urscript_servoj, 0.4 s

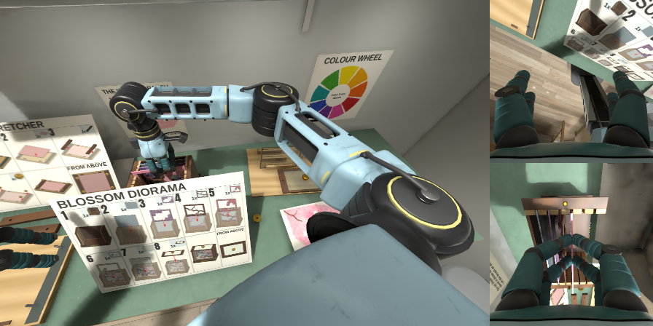R joints 87 17 -86 74 -92 92 85, 529 -47 970, -2 2 -100, -88 47 3, 0, tips 19 -4 129, 19 7 130, -19 7 130, -19 -4 130. L joints 103 64 -72 128 -66 109 -21, 338 217 1125, 0 0 -100, 0 -100 0, 112, tips 19 66 131, 19 -66 131, -19 -66 131, -19 66 131. Torso joints 707. Base. Head -36 51. Camera 115 -45 1401, 51 -38 -78, -59 -80 0
servoj([1.5177, 0.3033, -1.5017, 1.2982, -1.6100, 1.6000, 1.4826]) # right
rq_move(255) # right
set_thumb([0.019, -0.004, 0.129]) # right
set_index([0.019, 0.007, 0.130]) # right
set_middle([-0.019, 0.007, 0.130]) # right
set_ring([-0.019, -0.004, 0.130]) # right
servoj([1.7966, 1.1223, -1.2554, 2.2341, -1.1566, 1.9057, -0.3718]) # left
rq_move(0) # left
set_thumb([0.019, 0.066, 0.131]) # left
set_index([0.019, -0.066, 0.131]) # left
set_middle([-0.019, -0.066, 0.131]) # left
set_ring([-0.019, 0.066, 0.131]) # left
set_torso([0.707])
set_base([0.000, 0.000, 0.0000])
set_head([-0.6354, 0.8848])

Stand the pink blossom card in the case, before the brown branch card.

servoj([1.5084, 0.3051, -1.5064, 1.3012, -1.6170, 1.5883, 1.4834]) # right
set_thumb([0.019, -0.003, 0.129]) # right
set_index([0.019, 0.008, 0.130]) # right
set_middle([-0.019, 0.006, 0.130]) # right
set_ring([-0.019, -0.005, 0.130]) # right
servoj([1.7962, 1.1224, -1.2557, 2.2335, -1.1569, 1.9058, -0.3726]) # left
set_base([0.000, 0.000, 0.0005])
